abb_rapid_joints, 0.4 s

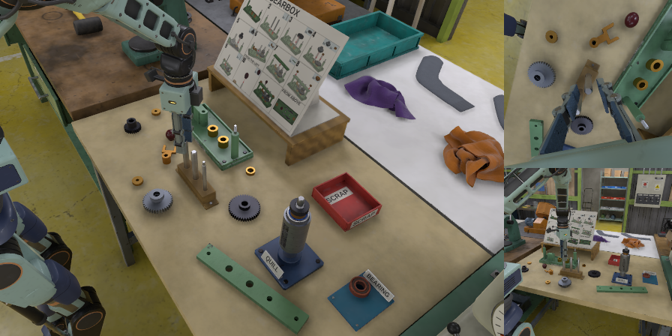R joints -121 -46 -128 111 -50 48 74, 460 -148 132, -1 0 -100, 80 59 -1, 38. Torso joints 440. Base. Camera 65 -837 826, 48 52 -71, 76 -64 5
MoveAbsJ [-121.2,-46.1,-128.2,111.4,-49.5,48.4,74.2], vmax, fine, tool0;
g_MoveTo 37.7;
Set_torso [440.5];
Set_base [0.0,0.0,0.0];

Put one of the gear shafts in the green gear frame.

MoveAbsJ [-121.5,-47.7,-128.7,111.6,-51.7,47.6,75.8], vmax, fine, tool0;
Set_base [0.0,-0.1,0.0];
